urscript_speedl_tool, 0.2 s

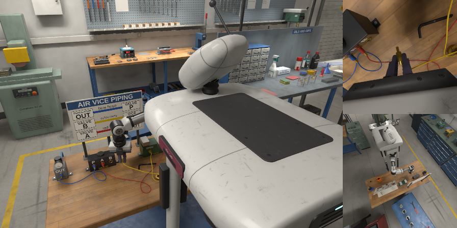R -272 785 972, 0 100 9, 100 0 5, 12. Base. Camera 880, 0 46 89, 100 0 0

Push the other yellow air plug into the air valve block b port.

speedl(in_tool([0.049, -0.205, 0.093, 0.09, 0.07, -1.05]), a=5)
rq_move(255)
set_base([0.000, 0.000, 0.00])
